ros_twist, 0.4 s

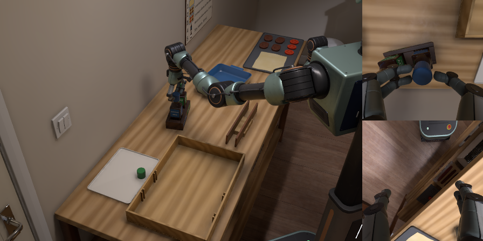R 536 -195 121, 0 0 -100, 0 100 0, 126, tips 0 -75 146, 12 74 147, -12 74 147. L 618 462 160, 0 0 -100, -69 72 0, 38, tips 0 29 129, 12 -27 131, -12 -27 131. Base. Camera -805 935 1229, 73 -26 -63, -33 -94 0

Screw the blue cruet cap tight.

right_twist: {linear: {x: 0.000, y: 0.000, z: 0.000}, angular: {x: 0.00, y: 0.00, z: 0.00}}
right_gripper: {position: 0.126}
right_thumb: {thumb_x: 0.000, thumb_y: 0.000, thumb_z: 0.000}
right_index: {index_x: 0.000, index_y: 0.000, index_z: 0.000}
right_middle: {middle_x: 0.000, middle_y: 0.000, middle_z: 0.000}
left_twist: {linear: {x: -0.003, y: -0.001, z: 0.002}, angular: {x: 0.01, y: 0.02, z: 2.10}}
left_gripper: {position: 0.038}
left_thumb: {thumb_x: 0.000, thumb_y: 0.000, thumb_z: 0.000}
left_index: {index_x: 0.000, index_y: 0.000, index_z: 0.000}
left_middle: {middle_x: 0.000, middle_y: 0.000, middle_z: 0.000}
cmd_vel: {linear: {x: 0.000, y: 0.000}, angular: {z: 0.000}}
